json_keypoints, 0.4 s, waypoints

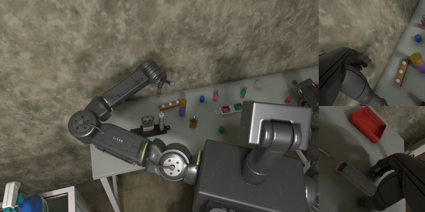R 702 -362 892, 0 -1 -100, 42 -91 1, 38, tips 12 14 105, 20 64 106, 5 65 105, -8 34 55, -18 33 50. L 446 349 1111, 0 0 -100, -100 0 0, 81, tips 13 10 103, 18 -89 104, 3 -90 105, -11 -90 102, -24 -88 86. Base. Camera -278 166 1902, 61 16 -78, 25 -97 0
{"right": {"points": [701.7, -361.6, 1012.3, 689.8, -336.1, 892.1, 714.3, -388.4, 892.5], "thumb": [12.4, 14.1, 104.6], "index": [20.1, 64.2, 105.5], "middle": [5.2, 64.7, 104.9], "ring": [-8.4, 33.7, 55.4], "little": [-18.1, 33.0, 49.9]}, "left": {"points": [445.9, 349.0, 1230.8, 395.3, 348.9, 1110.9, 495.9, 348.9, 1110.7], "thumb": [12.6, 10.4, 103.3], "index": [17.7, -89.0, 104.3], "middle": [3.3, -89.5, 105.2], "ring": [-10.5, -90.1, 102.1], "little": [-23.6, -87.9, 85.7]}, "base": [0.0, 0.0, 0.000]}

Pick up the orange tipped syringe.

{"right": {"points": [702.0, -362.1, 1013.5, 690.8, -338.8, 893.5, 713.1, -384.8, 893.4], "thumb": [12.6, 20.5, 104.6], "index": [20.1, 58.2, 105.5], "middle": [5.2, 60.7, 104.9], "ring": [-8.4, 33.8, 55.5], "little": [-18.2, 33.3, 50.0]}, "left": {"points": [446.0, 349.2, 1230.5, 395.6, 349.2, 1110.6, 496.2, 349.2, 1110.4]}}
